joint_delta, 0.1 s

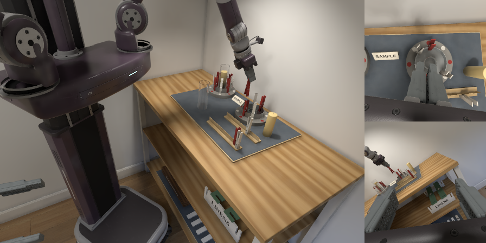R joints 79 57 44 74 -132 -89 -154, 258 -346 1019, 61 79 -7, 72 -58 -38, 94. L joints 42 24 47 80 -83 1 -94, 425 521 1025, 34 34 -88, 71 -70 1, 7. Torso joints 856. Base. Camera 625 -408 1408, -42 70 -57, 85 52 2

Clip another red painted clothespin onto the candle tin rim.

R500499500501500500500500 L501568474454537541536493 B500500500
